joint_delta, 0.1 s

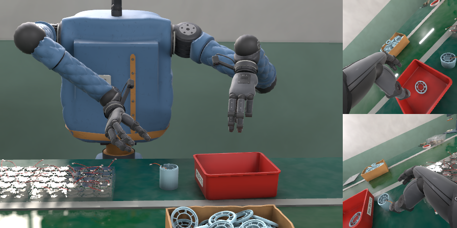R joints 108 3 -128 113 -164 78 17, 541 73 119, 47 70 -53, 83 -56 0, 71, tips 17 3 124, 28 90 125, 6 91 125, -13 40 67. L joints 62 51 -32 98 59 -84 15, 613 342 191, 0 0 -100, -97 23 0, 72, tips 16 -3 123, 28 -91 125, 6 -91 124, -13 -40 66. Torso joints 270. Camera 1980 71 549, -97 7 -24, 6 100 1

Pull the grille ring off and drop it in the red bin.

done
